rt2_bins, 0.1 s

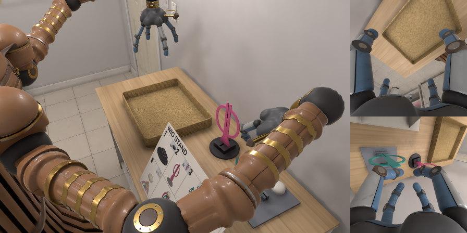R 706 -437 1096, 4 52 -85, 70 59 40, 44, tips 0 -32 179, 31 0 179, 0 32 179, -32 0 179. L 691 296 1152, 0 0 -100, 0 -100 0, 195, tips 0 110 179, 110 0 179, 0 -110 179, -110 0 179. Base. Camera 240 -827 1672, 33 70 -63, 89 -46 -4

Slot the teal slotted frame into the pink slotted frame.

0 121 112 126 127 128 126 198 128 128 128 128 128 128 128 128 128 128 128 128 128 128 128 128 128 128 0 128 128 128 128 128 128 128 128 128 128 128 128 128 128 128
